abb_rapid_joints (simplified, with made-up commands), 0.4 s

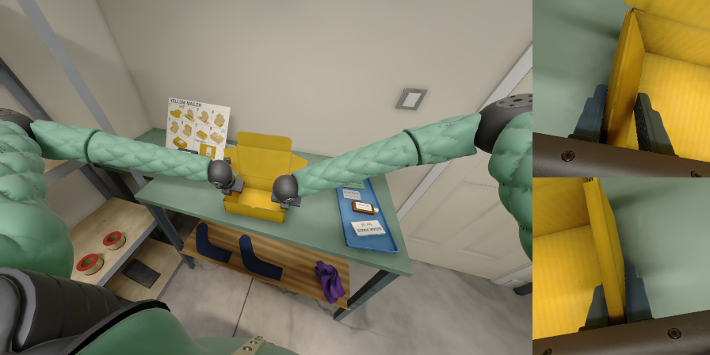R joints 99 15 -121 118 -126 69 -68, 640 91 860, 46 3 -89, 6 -100 0, 9. L joints 99 67 -124 132 45 -62 83, 628 321 877, 47 2 -88, 6 -100 0, 29. Torso joints 683. Base. Head 17 41. Camera 139 29 1450, 71 22 -67, 29 -96 0
T_ROB_R: MoveAbsJ [98.5,14.8,-120.6,118.3,-126.1,69.0,-67.6], v10, fine, tool0;
T_ROB_R: g_MoveTo 9.4;
T_ROB_L: MoveAbsJ [99.4,66.6,-123.7,132.3,45.3,-62.5,83.2], v10, fine, tool0;
T_ROB_L: g_MoveTo 29.1;
Set_torso [683.0];
Set_base [0.0,0.0,0.0];
Set_head [17.1,41.3];

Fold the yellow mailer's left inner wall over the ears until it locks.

T_ROB_R: MoveAbsJ [97.8,14.3,-121.5,118.3,-129.5,69.7,-65.7], v20, fine, tool0;
T_ROB_R: g_MoveTo 6.8;
T_ROB_L: MoveAbsJ [98.8,66.8,-123.9,132.5,42.8,-62.9,83.9], v20, fine, tool0;
T_ROB_L: g_MoveTo 7.9;
Set_torso [681.7];
Set_base [-0.1,0.0,0.0];
